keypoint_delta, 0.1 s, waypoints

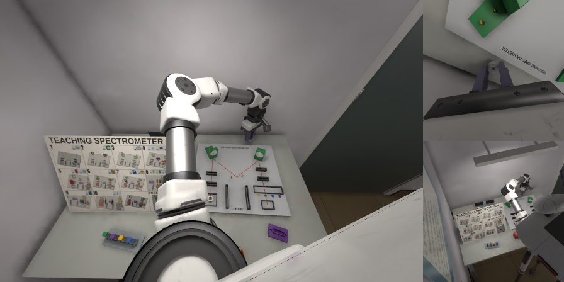R 192 559 530, 0 100 0, -77 0 -64, 23. Base. Head -20 48. Camera 613, 0 74 67, 100 0 0

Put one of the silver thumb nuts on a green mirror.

R506496492489501500513501501 B500500500 E500500
